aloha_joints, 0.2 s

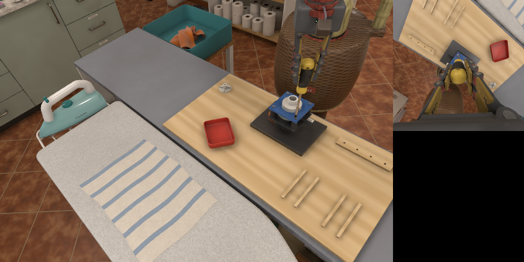R joints 0 9 12 94 0 65 163, 581 -2 288, 0 0 -100, 28 -96 0, 31. Torso joints 243. Camera 1192 33 747, -56 -35 -75, -41 90 -12
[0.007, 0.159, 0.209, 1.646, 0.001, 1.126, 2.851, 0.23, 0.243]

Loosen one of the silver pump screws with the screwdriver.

[0.005, 0.160, 0.214, 1.648, -0.001, 1.120, 2.644, 0.16, 0.243]
